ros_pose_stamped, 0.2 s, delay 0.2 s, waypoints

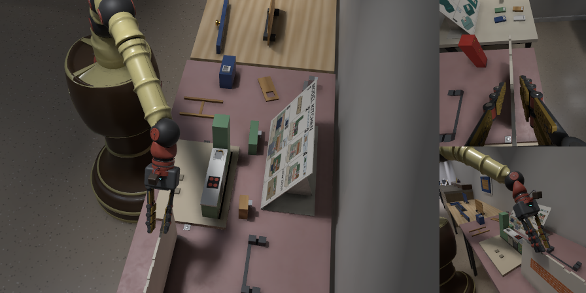R 278 -852 264, -12 -62 -77, -98 20 0, 30. Base. Camera 474 -1525 1511, -1 61 -79, 100 -2 -2
pose: {position: {x: 0.2780, y: -0.8519, z: 0.2643}, orientation: {x: 0.597, y: -0.729, z: 0.213, w: 0.259}}
gripper: {position: 0.0300}
base: {forward: 0.0000, left: 0.0000, turn_left: 0.000}

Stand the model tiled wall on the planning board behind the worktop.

pose: {position: {x: 0.2786, y: -0.8536, z: 0.2612}, orientation: {x: 0.597, y: -0.729, z: 0.212, w: 0.259}}
base: {forward: 0.0006, left: 0.0005, turn_left: 0.000}
